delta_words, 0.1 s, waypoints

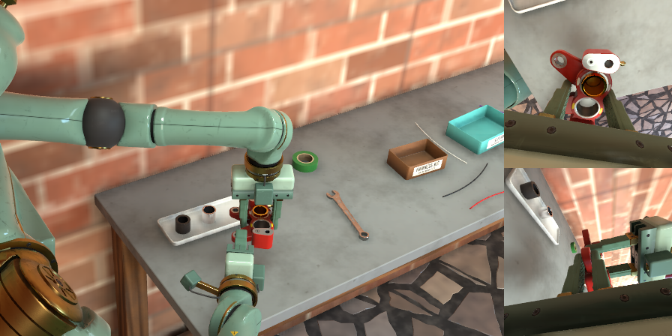R 33 946 1057, 3 0 100, 0 -100 0, 12. L 66 939 1102, 0 100 0, 100 0 7, 48. Camera 1071, 3 59 80, 100 -6 0

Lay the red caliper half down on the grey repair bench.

R right 2 near 2 tipaway 0 open 30 L left 1 tipaway 0 close 40
